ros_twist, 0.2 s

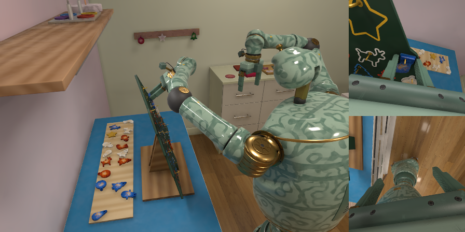R 399 -153 400, 1 2 -100, -4 -100 -2, 110. L 660 224 385, 41 68 -61, 86 -50 2, 37. Base. Camera -238 787 862, 69 -53 -49, -63 -78 -4

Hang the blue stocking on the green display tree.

right_twist: {linear: {x: 0.000, y: 0.000, z: 0.000}, angular: {x: 0.00, y: 0.00, z: 0.00}}
right_gripper: {position: 0.110}
left_twist: {linear: {x: 0.000, y: 0.000, z: 0.000}, angular: {x: 0.00, y: 0.00, z: 0.00}}
left_gripper: {position: 0.045}
cmd_vel: {linear: {x: 0.000, y: 0.000}, angular: {z: 0.00}}
